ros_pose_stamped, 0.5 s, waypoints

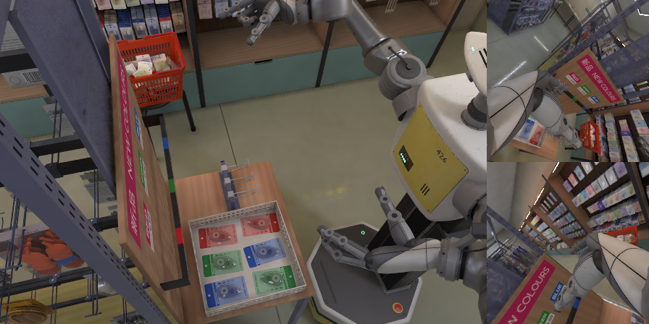R 550 -322 723, 91 33 -27, 32 -94 -7, 73, tips 9 -10 133, 17 112 134, 6 47 81, -11 43 71. L 457 182 673, 22 -96 -19, -88 -28 38, 104, tips 9 10 133, 25 -112 135, 6 -113 135, -11 -113 131. Camera 712 420 1252, -13 -55 -82, -97 24 0
right_pose: {position: {x: 0.5496, y: -0.3223, z: 0.7227}, orientation: {x: -0.789, y: -0.109, z: -0.591, w: 0.126}}
right_gripper: {position: 0.0734}
right_thumb: {thumb_x: 0.0087, thumb_y: -0.0101, thumb_z: 0.1330}
right_index: {index_x: 0.0168, index_y: 0.1122, index_z: 0.1339}
right_middle: {middle_x: 0.0065, middle_y: 0.0468, middle_z: 0.0805}
right_ring: {ring_x: -0.0112, ring_y: 0.0433, ring_z: 0.0713}
left_pose: {position: {x: 0.4570, y: 0.1824, z: 0.6728}, orientation: {x: 0.685, y: -0.351, z: 0.414, w: 0.486}}
left_gripper: {position: 0.1037}
left_thumb: {thumb_x: 0.0088, thumb_y: 0.0099, thumb_z: 0.1331}
left_index: {index_x: 0.0249, index_y: -0.1125, index_z: 0.1348}
left_middle: {middle_x: 0.0065, middle_y: -0.1125, middle_z: 0.1353}
left_ring: {ring_x: -0.0114, ring_y: -0.1133, ring_z: 0.1313}

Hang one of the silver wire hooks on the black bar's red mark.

right_pose: {position: {x: 0.5655, y: -0.2627, z: 0.6211}, orientation: {x: -0.816, y: -0.048, z: -0.478, w: 0.321}}
right_gripper: {position: 0.0738}
right_thumb: {thumb_x: 0.0088, thumb_y: -0.0099, thumb_z: 0.1331}
right_index: {index_x: 0.0167, index_y: 0.1123, index_z: 0.1339}
right_middle: {middle_x: 0.0064, middle_y: 0.0468, middle_z: 0.0805}
right_ring: {ring_x: -0.0111, ring_y: 0.0428, ring_z: 0.0718}
